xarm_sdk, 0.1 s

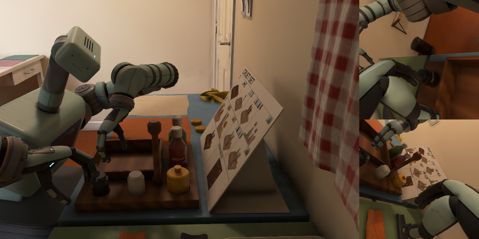R 417 -355 172, 38 14 -91, 52 79 34, 40, tips 13 13 104, 18 66 105, 4 65 105. L 386 -97 107, 16 -7 -98, 38 93 -1, 59, tips 13 -4 105, 17 -75 106, 3 -75 105. Base. Camera 671 -783 482, -15 92 -37, 99 15 -2
right.set_servo_cartesian([417.1, -355.2, 171.6, 159.8, 13.1, 142.0])
right.set_gripper_position(422)
right.move_thumb(12.7, 13.1, 104.3)
right.move_index(17.6, 65.9, 105.1)
right.move_middle(3.6, 65.4, 105.3)
left.set_servo_cartesian([385.8, -97.4, 106.8, -179.6, 10.0, 157.8])
left.set_gripper_position(621)
left.move_thumb(12.8, -3.6, 104.7)
left.move_index(17.4, -75.2, 105.5)
left.move_middle(3.2, -74.9, 105.4)
base.move(0.0, 0.0, 0.0)

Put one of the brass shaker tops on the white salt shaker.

right.set_servo_cartesian([416.9, -355.3, 171.8, 159.9, 13.2, 142.0])
right.set_gripper_position(420)
right.move_thumb(12.9, 13.3, 104.1)
right.move_index(17.5, 65.9, 105.1)
right.move_middle(3.6, 65.5, 105.2)
left.set_servo_cartesian([397.0, -51.7, 106.7, -179.9, 9.0, 163.0])
left.move_thumb(12.8, -3.9, 104.7)
left.move_index(17.4, -75.4, 105.5)
left.move_middle(3.2, -75.1, 105.4)
